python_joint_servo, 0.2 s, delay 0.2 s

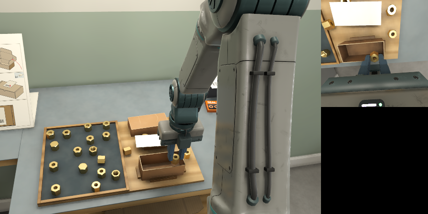R joints 9 27 1 127 -1 26 -6, 451 -58 885, 0 0 -100, -2 -100 0, 21. Torso joints 534. Base. Camera -36 171 1509, 72 -25 -65, -25 -96 9
arm.servo_j([0.162, 0.473, 0.018, 2.214, -0.024, 0.451, -0.104])
arm.gripper.move(0.021)
torso.move(0.534)
base.move(0.000, 0.000, 0.000)

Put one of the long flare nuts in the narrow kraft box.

arm.servo_j([0.159, 0.550, 0.014, 2.224, -0.027, 0.361, -0.102])
arm.gripper.move(0.013)
